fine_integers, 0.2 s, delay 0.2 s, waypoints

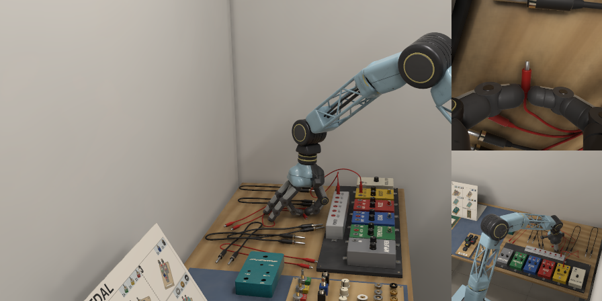R 755 -170 9, 7 3 -100, 82 56 8, 3, tips 0 -15 158, 30 114 165, 0 11 160, -30 115 165. Base. Camera 241 1500 722, 41 -87 -27, -91 -41 -5
75504,-17047,864,14471,27305,990,264,0,-1500,15813,3034,11405,16540,0,1094,16011,-3034,11466,16520,0,0,0

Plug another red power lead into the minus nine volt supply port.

75516,-17045,1746,14393,27222,1103,0,0,-1173,15590,3034,10101,17384,0,506,15724,-3034,10424,17197,-89,0,1
